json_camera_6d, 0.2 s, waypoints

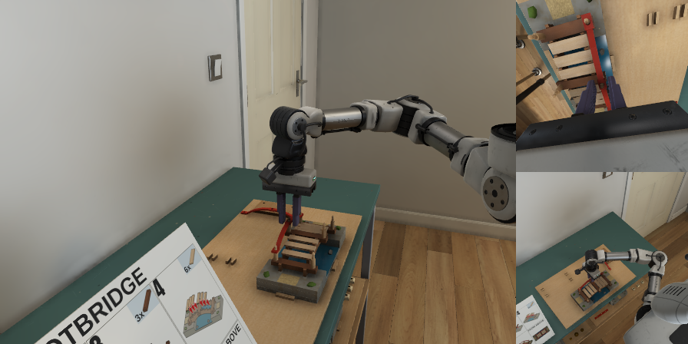R 71 107 905, 3 94 35, -92 -12 37, 22. Base. Camera 529, -3 -94 -35
{"arm": {"position": [0.071, 0.107, 0.905], "rotation": [-0.390, 0.333, -0.858, -0.920, -0.116, 0.374], "gripper": 0.022}, "base": [0.000, 0.000, 0.000]}

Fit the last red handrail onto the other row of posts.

{"arm": {"position": [0.071, 0.095, 0.901], "rotation": [-0.390, 0.333, -0.858, -0.920, -0.116, 0.373], "gripper": 0.022}, "base": [0.000, 0.000, 0.000]}
